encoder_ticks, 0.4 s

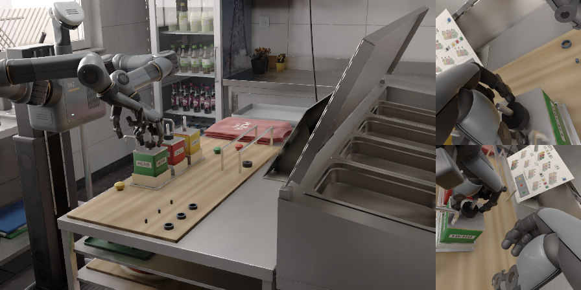R joints 82 100 -68 115 123 -61 -23, 528 -280 233, -2 -2 -100, 58 81 -3, 36, tips 17 21 124, 26 73 125, 6 73 125, -13 40 66. L joints 96 23 -80 104 63 -98 116, 509 -134 159, 0 0 -100, -96 -28 0, 27, tips 16 -16 124, 26 -76 125, 6 -43 74, -13 -40 67. Torso joints 636. Base. Camera 1390 -1450 649, -41 86 -31, 90 43 -2
2978,3190,1278,3353,3449,1357,1785,36,17,21,124,26,73,125,6,73,125,-13,40,66,3145,2307,1134,3227,2761,931,3363,27,16,-16,124,26,-76,125,6,-43,74,-13,-40,67,636,0,0,2048

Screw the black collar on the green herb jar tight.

2978,3189,1278,3353,3448,1357,1786,36,17,21,124,26,73,125,6,73,124,-13,40,66,3146,2307,1136,3228,2764,929,3361,23,16,-21,124,25,-71,125,6,-43,75,-13,-40,66,636,0,0,2048
